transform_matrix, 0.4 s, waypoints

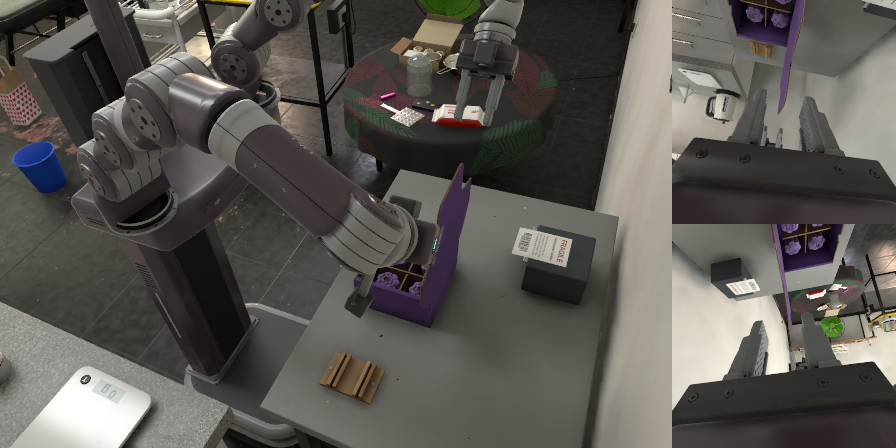R 567 -163 340, 1 70 -72, -100 1 0, 40. L 563 156 330, -1 -71 -71, 100 -1 -1, 40. Base. Camera 726 -637 868, -36 61 -70, 90 42 -10
right matrix: -0.006 -1.000 0.012 0.567 -0.715 0.013 0.699 -0.163 -0.699 -0.005 -0.715 0.340; gripper: 0.040
left matrix: -0.002 1.000 -0.009 0.563 0.707 -0.005 -0.707 0.156 -0.707 -0.008 -0.707 0.330; gripper: 0.040
base: 0.000 0.000 0.000

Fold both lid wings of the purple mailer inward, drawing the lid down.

right matrix: -0.005 -1.000 0.013 0.566 -0.714 0.013 0.700 -0.162 -0.700 -0.006 -0.714 0.245
left matrix: -0.002 1.000 -0.008 0.562 0.707 -0.005 -0.707 0.155 -0.707 -0.007 -0.707 0.236
